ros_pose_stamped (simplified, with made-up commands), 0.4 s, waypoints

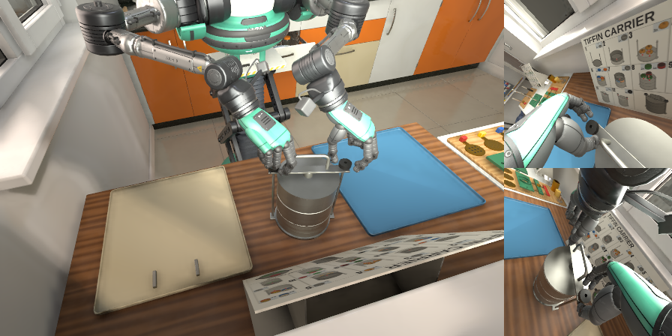R 594 -145 208, 1 1 -100, 84 54 1, 34, tips 15 22 124, 24 71 126, 7 71 125, -10 41 66, -22 40 59. L 650 5 208, 0 -1 -100, -72 -69 0, 34, tips 15 -22 124, 24 -72 125, 6 -71 126, -10 -40 66, -22 -39 59. Base. Camera 987 -325 624, -68 22 -70, 35 94 -5
right_pose: {position: {x: 0.5937, y: -0.1455, z: 0.2078}, orientation: {x: 0.481, y: 0.877, z: 0.005, w: 0.002}}
right_gripper: {position: 0.0340}
right_thumb: {thumb_x: 0.0151, thumb_y: 0.0223, thumb_z: 0.1243}
right_index: {index_x: 0.0235, index_y: 0.0715, index_z: 0.1258}
right_middle: {middle_x: 0.0066, middle_y: 0.0711, middle_z: 0.1250}
right_ring: {ring_x: -0.0096, ring_y: 0.0406, ring_z: 0.0657}
right_little: {little_x: -0.0215, little_y: 0.0396, little_z: 0.0591}
left_pose: {position: {x: 0.6503, y: 0.0050, z: 0.2078}, orientation: {x: 0.920, y: -0.393, z: 0.000, w: 0.003}}
left_gripper: {position: 0.0342}
left_thumb: {thumb_x: 0.0152, thumb_y: -0.0224, thumb_z: 0.1245}
left_index: {index_x: 0.0238, index_y: -0.0718, index_z: 0.1252}
left_middle: {middle_x: 0.0062, middle_y: -0.0714, middle_z: 0.1258}
left_ring: {ring_x: -0.0096, ring_y: -0.0398, ring_z: 0.0660}
left_little: {little_x: -0.0215, little_y: -0.0386, little_z: 0.0590}
base: {forward: 0.0000, left: 0.0000, turn_left: 0.000}

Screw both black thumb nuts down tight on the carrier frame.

right_pose: {position: {x: 0.5934, y: -0.1473, z: 0.2073}, orientation: {x: 0.481, y: 0.877, z: 0.005, w: 0.002}}
right_gripper: {position: 0.0339}
right_thumb: {thumb_x: 0.0154, thumb_y: 0.0219, thumb_z: 0.1243}
right_index: {index_x: 0.0235, index_y: 0.0722, index_z: 0.1257}
right_middle: {middle_x: 0.0066, middle_y: 0.0703, middle_z: 0.1250}
right_ring: {ring_x: -0.0096, ring_y: 0.0407, ring_z: 0.0649}
right_little: {little_x: -0.0214, little_y: 0.0396, little_z: 0.0591}
left_pose: {position: {x: 0.6500, y: 0.0029, z: 0.2061}, orientation: {x: 0.919, y: -0.393, z: -0.001, w: 0.003}}
left_gripper: {position: 0.0345}
left_thumb: {thumb_x: 0.0154, thumb_y: -0.0224, thumb_z: 0.1245}
left_index: {index_x: 0.0244, index_y: -0.0720, index_z: 0.1259}
left_middle: {middle_x: 0.0061, middle_y: -0.0710, middle_z: 0.1257}
left_ring: {ring_x: -0.0097, ring_y: -0.0397, ring_z: 0.0660}
left_little: {little_x: -0.0214, little_y: -0.0386, little_z: 0.0591}
base: {forward: -0.0001, left: 0.0000, turn_left: 0.000}
